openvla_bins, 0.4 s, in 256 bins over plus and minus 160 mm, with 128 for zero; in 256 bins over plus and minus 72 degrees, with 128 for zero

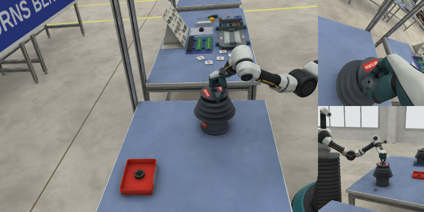R 261 -56 1282, 12 82 55, -69 -33 64, 11, tips 15 28 124, 15 64 125, 7 44 63, -10 42 56, -22 41 51. Base. Camera 923, -12 -82 -56

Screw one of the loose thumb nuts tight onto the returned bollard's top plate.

128 128 128 135 176 161 0 128 128 128 128 128 128 128 128 128 128 128 128 128 128 128 128 128 128
